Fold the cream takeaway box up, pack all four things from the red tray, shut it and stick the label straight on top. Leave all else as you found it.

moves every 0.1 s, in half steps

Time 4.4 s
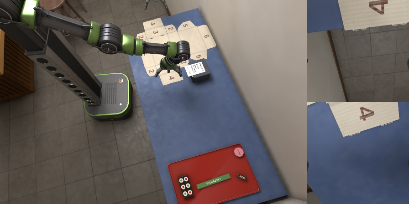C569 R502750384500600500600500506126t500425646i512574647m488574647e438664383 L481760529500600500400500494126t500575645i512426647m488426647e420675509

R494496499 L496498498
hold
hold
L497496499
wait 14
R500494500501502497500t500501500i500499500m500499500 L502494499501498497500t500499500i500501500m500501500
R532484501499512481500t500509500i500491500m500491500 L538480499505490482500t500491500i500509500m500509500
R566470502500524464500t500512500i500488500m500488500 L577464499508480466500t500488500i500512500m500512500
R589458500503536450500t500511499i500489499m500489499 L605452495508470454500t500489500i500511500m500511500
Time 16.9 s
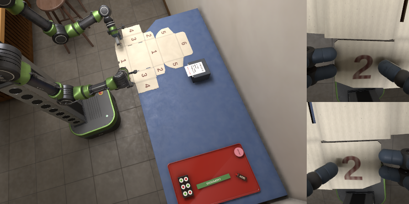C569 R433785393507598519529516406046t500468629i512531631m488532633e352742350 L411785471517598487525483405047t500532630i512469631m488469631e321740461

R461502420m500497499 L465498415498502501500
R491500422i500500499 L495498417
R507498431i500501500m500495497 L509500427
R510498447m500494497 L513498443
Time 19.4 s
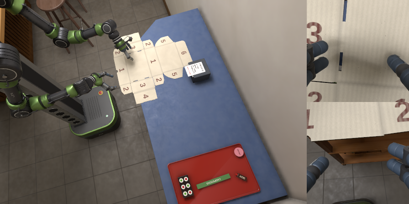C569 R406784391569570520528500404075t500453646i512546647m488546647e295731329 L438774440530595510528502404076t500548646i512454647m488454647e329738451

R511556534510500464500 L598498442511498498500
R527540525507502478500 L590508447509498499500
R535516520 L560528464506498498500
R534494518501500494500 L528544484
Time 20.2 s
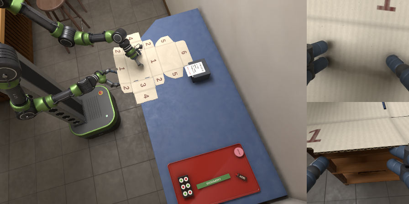C569 R415780397578559522527500404076t500453646i512547646m488546647e301733327 L453780431533593514529504404075t500546645i512454647m488453646e344731447

R557432517498500504500
R565446519496498505500
R571464520497498507500i500498501 Lt500503501
R575476522497498507500i500497501 Lm500502501
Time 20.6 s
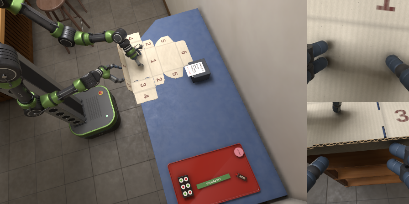C569 R425772400576562521527500404076t500453646i512547646m488546647e309737333 L453780431533593514529504404075t500545645i512454647m488453646e344732447

R577492521 Lt500504501
R574506520499500506500
R565516519 Lt500504501m500502502
R554522517i500497500 Lt500505501
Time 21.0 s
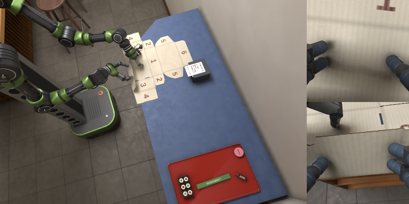C569 R436772403574564520526500403076t500453646i512546647m488546647e320741339 L453780431533593514529504404075t500546645i512454647m488453646e344732447

R537518512498498501500
hold
R512506504i500501500 Lt500505501m500502501
hold
hold
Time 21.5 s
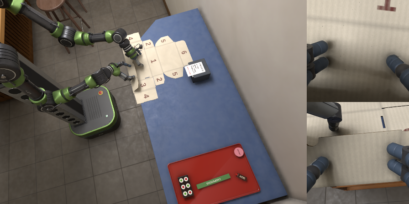C569 R439774404574564520526499403075t500453646i512545647m488546646e324742341 L453780431533593515529505405075t500546645i512454647m488454647e344731447

R488488486500498507500 Lt500505501
R469474468497498514500
R454476439494498523500 Lt500506501
R453490419493498529500
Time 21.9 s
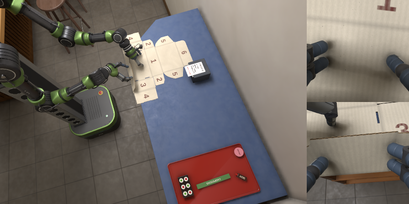C569 R434770399570569519527500404075t500453646i512544647m488546647e320741340 L453780431533593514529504404075t500546645i512454647m488454646e344732447

R463508402493498533500i500502500
R478518395496496537500i500502500
R498528389499494542500
R517534388500492543500
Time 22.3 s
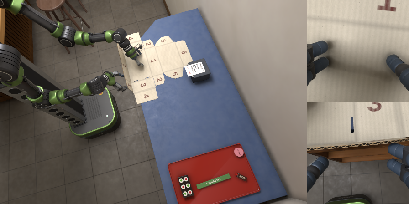C569 R428773382554582519529503404076t500453646i512546647m488546647e320741345 L453780431533593514529504404075t500546646i512454647m488454646e344732447

R534538393501492538500 Lt500506501
R548536403501494531500 Lm500501502
R565518435498498523500 Lt500507501
R579494471495500518500
